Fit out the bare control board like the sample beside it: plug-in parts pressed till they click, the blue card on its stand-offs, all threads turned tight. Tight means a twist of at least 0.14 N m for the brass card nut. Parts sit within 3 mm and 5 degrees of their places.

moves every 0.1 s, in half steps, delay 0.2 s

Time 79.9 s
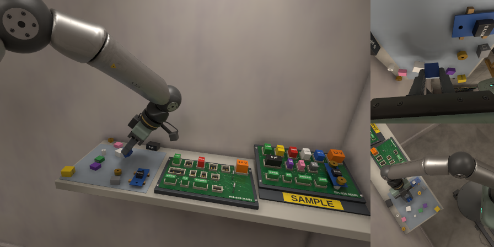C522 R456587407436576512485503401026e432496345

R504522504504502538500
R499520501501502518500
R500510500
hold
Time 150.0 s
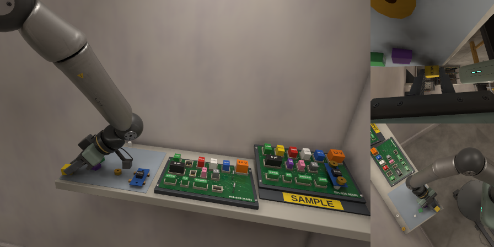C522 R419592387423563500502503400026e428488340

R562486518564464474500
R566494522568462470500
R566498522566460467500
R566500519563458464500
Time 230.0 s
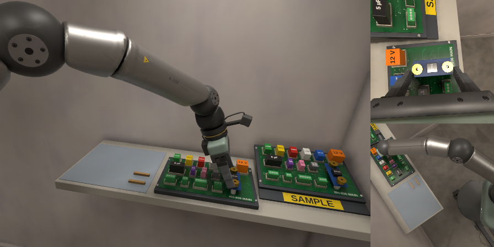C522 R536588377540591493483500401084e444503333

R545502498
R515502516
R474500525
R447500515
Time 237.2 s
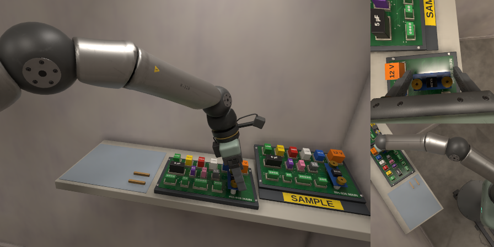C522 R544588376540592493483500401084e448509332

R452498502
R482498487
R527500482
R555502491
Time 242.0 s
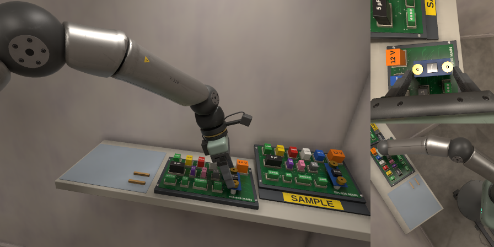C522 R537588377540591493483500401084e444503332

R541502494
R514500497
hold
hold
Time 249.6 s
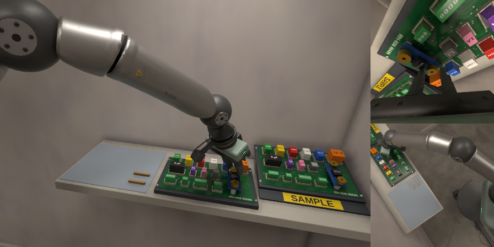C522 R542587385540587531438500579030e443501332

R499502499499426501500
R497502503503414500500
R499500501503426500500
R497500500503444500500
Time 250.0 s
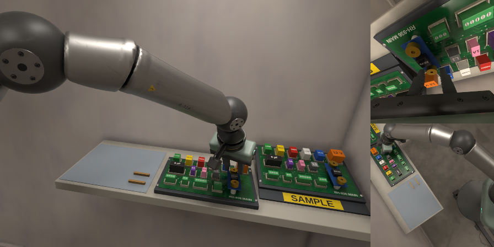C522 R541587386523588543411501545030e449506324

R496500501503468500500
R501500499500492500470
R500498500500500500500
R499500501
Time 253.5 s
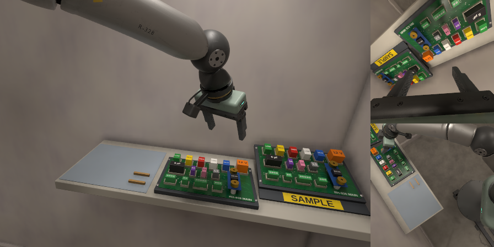C522 R530555380533587538424501564080e431482320

hold
hold
hold
hold
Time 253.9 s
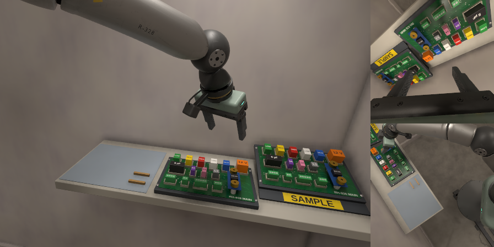C522 R530555380533587538423501564080e432482320

hold
hold
hold
hold
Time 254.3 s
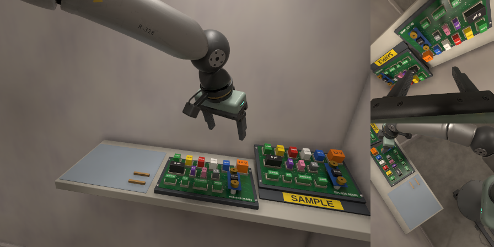C522 R530555380533587538423501564080e432482320

hold
hold
hold
hold
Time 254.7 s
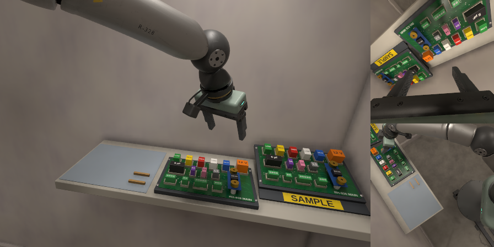C522 R530555380533587538423501564080e432482320

done
